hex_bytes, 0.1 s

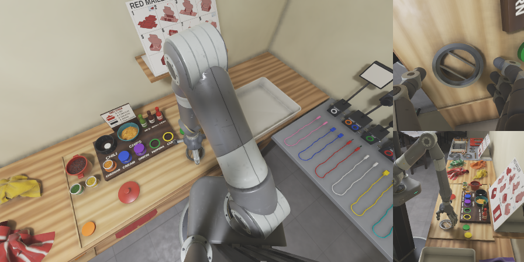R -8 856 381, 7 100 1, -16 0 99, 128, tips 0 -76 176, 30 75 178, 0 75 178, -30 74 178. Base. Camera 922, 0 86 51, 100 0 0

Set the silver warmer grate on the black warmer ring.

805802840800800800288800800800800800800800800800800800800800800800
